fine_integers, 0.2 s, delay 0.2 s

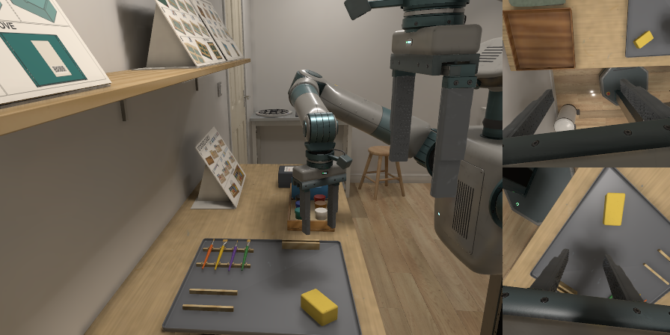R 449 -40 183, -1 -1 -100, 91 41 -1, 66. L 395 397 476, 0 0 -100, 0 -100 0, 128. Base. Camera 594 861 627, 3 -95 -30, -100 -2 -4
44882,-4005,18277,-17022,-26403,203,6593,39499,39675,47615,31411,0,-31,12800,0,0,0

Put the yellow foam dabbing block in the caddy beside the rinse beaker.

46265,7005,12697,-15701,-27166,-56,6593,39510,39689,47602,31396,2,-34,12800,2,-3,-2
